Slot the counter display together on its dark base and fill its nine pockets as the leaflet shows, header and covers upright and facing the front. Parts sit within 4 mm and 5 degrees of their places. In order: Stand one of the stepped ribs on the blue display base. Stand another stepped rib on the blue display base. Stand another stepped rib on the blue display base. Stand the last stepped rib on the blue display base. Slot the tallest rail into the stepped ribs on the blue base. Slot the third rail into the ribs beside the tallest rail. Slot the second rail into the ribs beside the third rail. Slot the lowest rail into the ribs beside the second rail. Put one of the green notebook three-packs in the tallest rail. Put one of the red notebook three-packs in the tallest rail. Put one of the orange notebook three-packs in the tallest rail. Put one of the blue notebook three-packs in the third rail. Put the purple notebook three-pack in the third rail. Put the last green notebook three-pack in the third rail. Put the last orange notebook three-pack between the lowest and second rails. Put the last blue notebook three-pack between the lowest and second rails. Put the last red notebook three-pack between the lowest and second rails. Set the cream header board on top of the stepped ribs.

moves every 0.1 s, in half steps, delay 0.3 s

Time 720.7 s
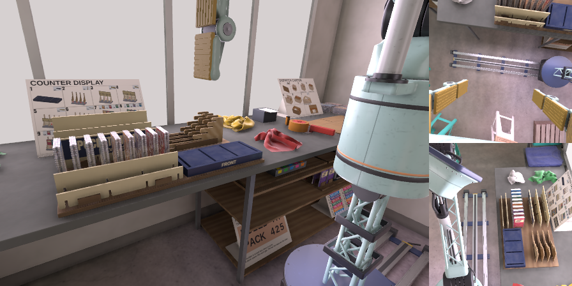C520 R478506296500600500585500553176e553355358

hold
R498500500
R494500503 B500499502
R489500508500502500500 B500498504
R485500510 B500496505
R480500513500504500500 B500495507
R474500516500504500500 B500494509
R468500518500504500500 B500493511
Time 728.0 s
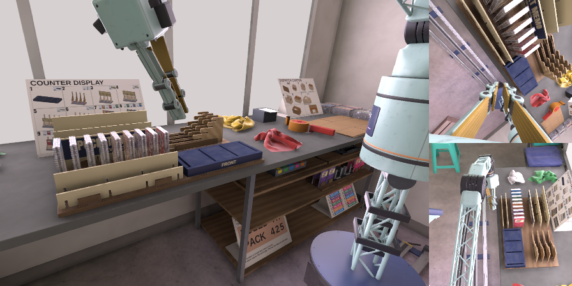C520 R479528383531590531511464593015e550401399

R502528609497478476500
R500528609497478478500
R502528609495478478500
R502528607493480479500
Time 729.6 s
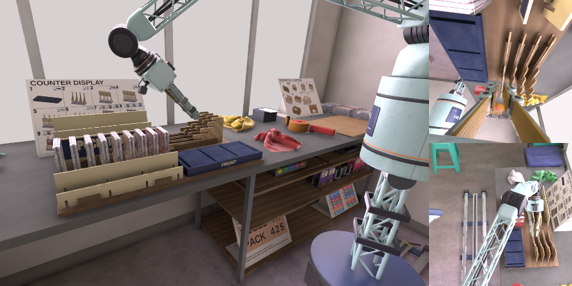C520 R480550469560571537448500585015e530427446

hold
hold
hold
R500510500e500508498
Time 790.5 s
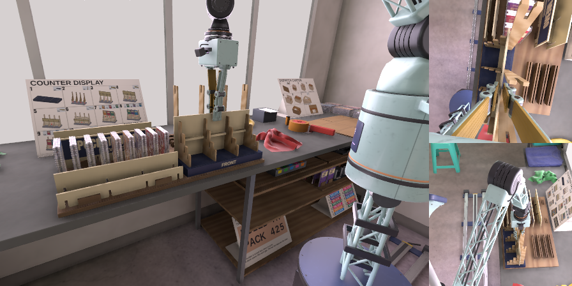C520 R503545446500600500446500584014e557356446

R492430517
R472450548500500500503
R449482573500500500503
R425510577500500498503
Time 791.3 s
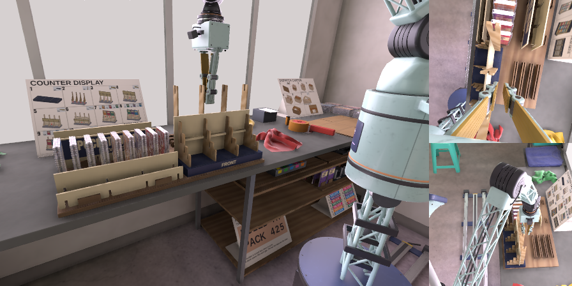C520 R493532459500600500446500584017e562352454

R391526456
R391526458503500506500
R392524460
R388522464
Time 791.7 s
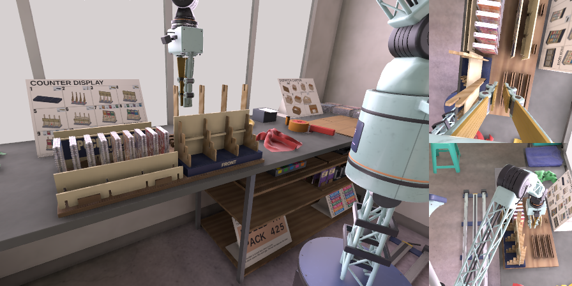C520 R472537458501600501446500584017e549364453

R387522469501500506500
R385522473
R386522477
R382522481
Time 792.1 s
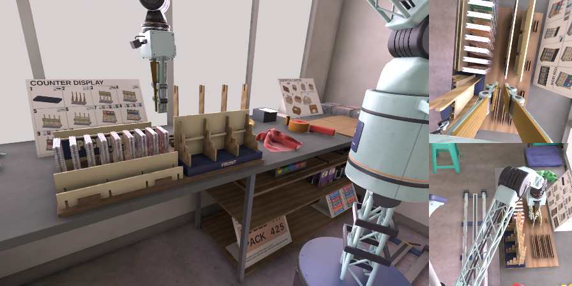C520 R450541450501600502446499584017e537378448

R385520483
R395518486
R410516490501500508500
R435514495
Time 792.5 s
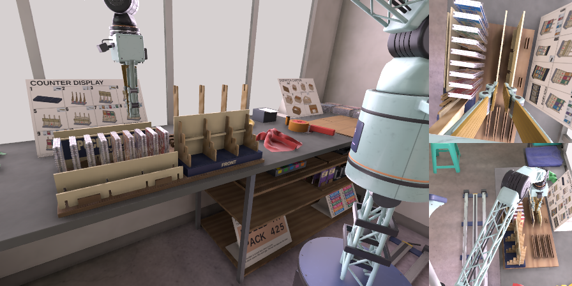C520 R427545446501600502446499584017e525397445

R459510495
R480506499
hold
hold
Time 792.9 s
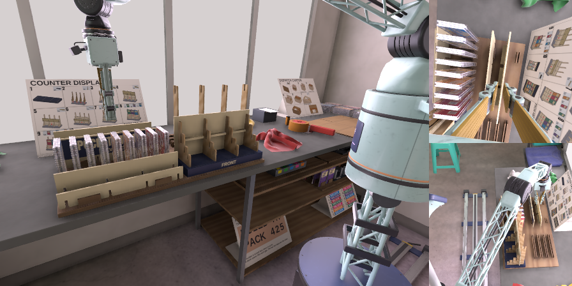C520 R408548443501600503446498584017e516416443

hold
R500506498
R500516498
R498528500
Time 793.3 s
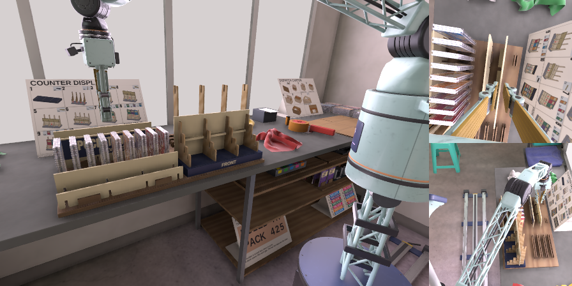C520 R406549443499600503446497584017e515417443

R498534502
R500530500
R500520500
hold
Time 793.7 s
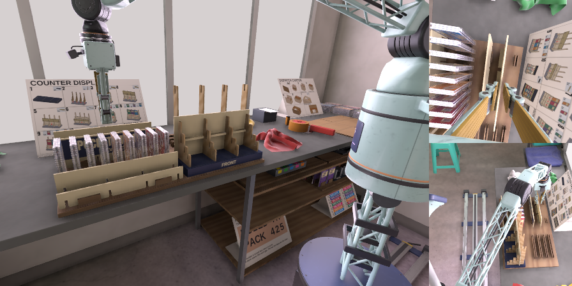C520 R406551443498600503446497584017e515419443

R500502500
R500500500500500500483
hold
hold
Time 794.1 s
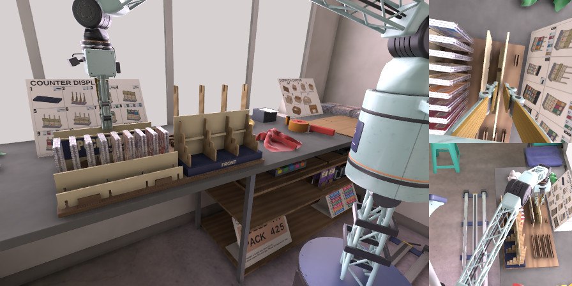C520 R406556443498600503446497584017e514421443

hold
R500496500
R500476500
R500450500
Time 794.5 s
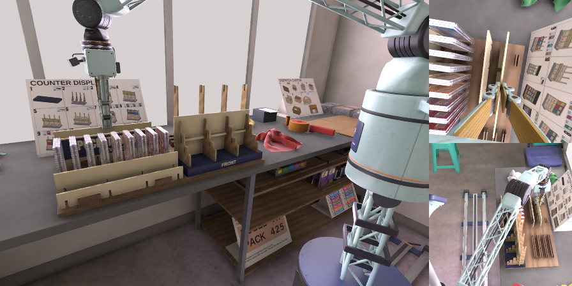C520 R406556443498600503446497584004e514421443

R500418500498500500500
R500400502498500498500
R500392500497500496500
R503396496497500496500
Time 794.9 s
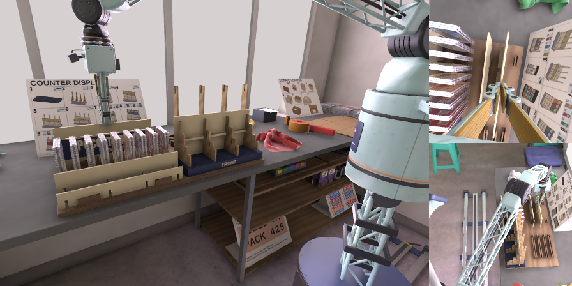C520 R405551443498600503446497584004e515418443

R512414482497500496500
R524432465
R535456443
R545474427500500498500
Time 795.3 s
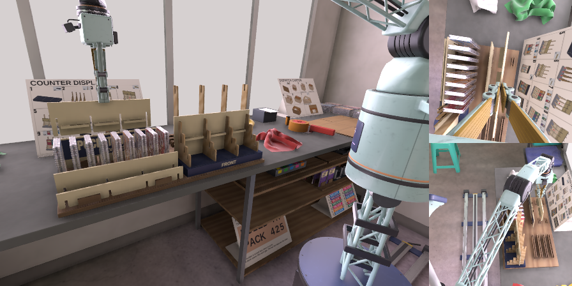C520 R406530443498600501446498584004e519408444

R553486416
R557494410
R560498407
R560498405
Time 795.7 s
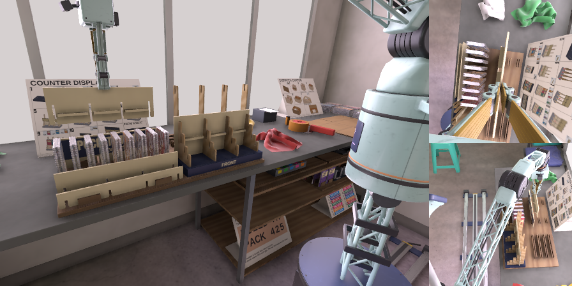C520 R412520433499600500446499584004e525397439

R560496405
R561498411
R561500425
R567500443
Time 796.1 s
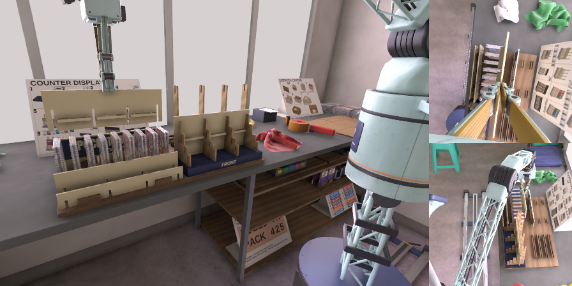C520 R425520414498600500446499584004e533386428

R572498466
R577498490
R581498515
R586498537
